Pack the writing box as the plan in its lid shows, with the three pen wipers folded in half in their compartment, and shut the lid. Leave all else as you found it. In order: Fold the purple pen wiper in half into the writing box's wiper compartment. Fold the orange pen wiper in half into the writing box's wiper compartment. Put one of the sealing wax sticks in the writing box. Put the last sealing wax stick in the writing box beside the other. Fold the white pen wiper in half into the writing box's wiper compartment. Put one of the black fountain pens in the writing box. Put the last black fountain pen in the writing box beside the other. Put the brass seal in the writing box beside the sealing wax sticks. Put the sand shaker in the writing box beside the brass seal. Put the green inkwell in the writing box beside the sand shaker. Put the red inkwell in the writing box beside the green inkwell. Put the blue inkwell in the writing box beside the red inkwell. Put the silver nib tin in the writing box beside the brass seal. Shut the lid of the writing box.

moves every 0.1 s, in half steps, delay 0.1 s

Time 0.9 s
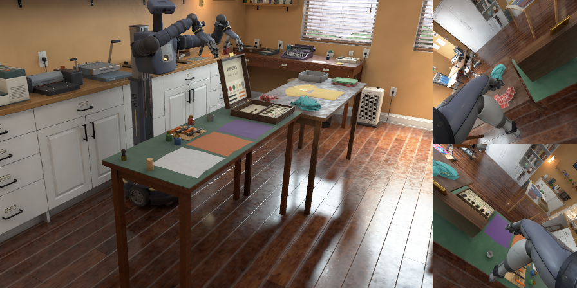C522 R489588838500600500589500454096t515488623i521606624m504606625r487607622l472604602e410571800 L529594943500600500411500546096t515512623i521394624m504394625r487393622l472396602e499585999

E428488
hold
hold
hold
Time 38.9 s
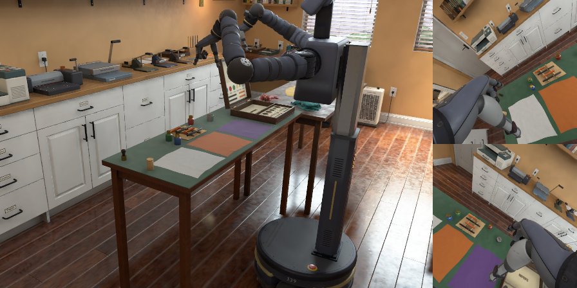C522 R528571771501596473411513544071t515488623i515605624m506543574r490540566l478539559e607552822 L491574675500600500590500456071t515512623i515396624m506457575r490460566l478461560e523566595

R502504441445508493500e509506505
R504496436439512490500e510510506
R504486431431516487500e510512506
R504476431425518483500e509510505
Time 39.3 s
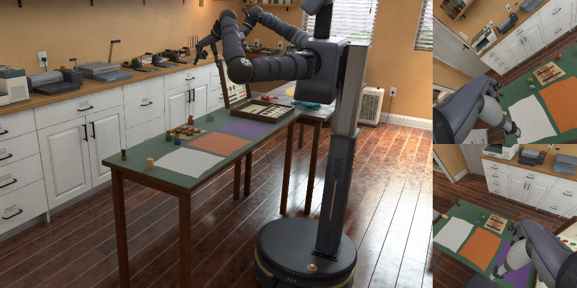C522 R528570756503575434417538540071t515488623i515605624m506543574r490540566l478539559e609554823 L491574675500600500590500456071t515512623i515396624m506457575r490460566l478461560e523566595

R500462437420522477500e512512507
R497450444414526471500e512514507
R491440455410530466500e512516507
R483430470405534462500e514512506
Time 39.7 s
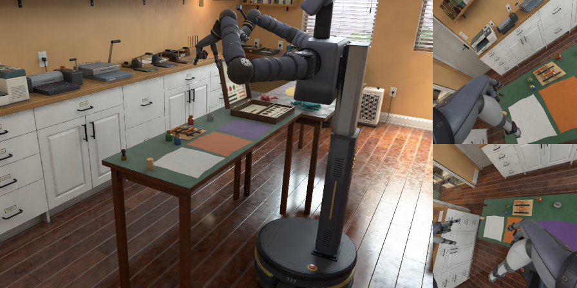C522 R528558742497523403434573520071t515488623i515605624m506543574r490540566l478539559e611557824 L491574675500600500590500456071t515512623i515396624m506457575r490460566l478461560e523566595

R475422490400536455500e517514507
R464420513397538448500e514516506
R455424535396538442500e514516506
R446434558393538437500e514516506
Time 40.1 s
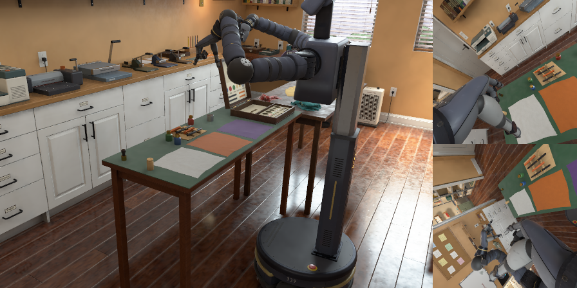C522 R519539744466459415465589471071t515488623i515605624m506543574r490540566l478539559e614559825 L491574675500600500590500456071t515512623i515396624m506457575r490460566l478461559e523566595

R439452570389538432500e512518505
R434476561386536427500e504516503
R437506540389530423500
R444534518393524423500
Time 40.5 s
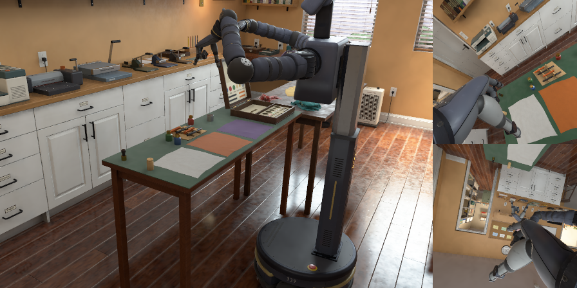C522 R504533758422443474490552415071t515488623i515605624m506543574r490540566l478539559e614562825 L491574675500600500590500456071t515512623i515396624m506457575r490460566l478461560e523566595

R452556506400522424500
R461574502405522424500
R472590498409524424500
R484602495415526426500e476516492
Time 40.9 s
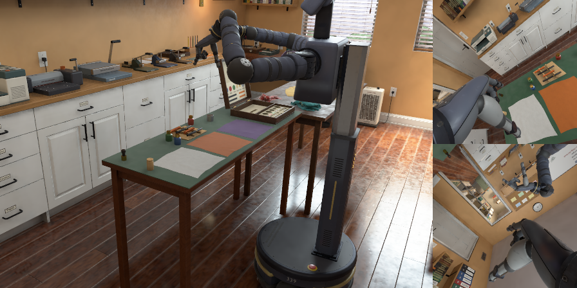C522 R494550761401493515486489402071t515488623i515605624m506543574r490540566l478539559e609565824 L491574675500600500590500456071t515512623i515396624m506457575r490460566l478461559e523566595

R497610490420530428500e478510491
R509614487425532430500e477506489
R522614485432534433500e479512493
R530610489436536433500e480510492
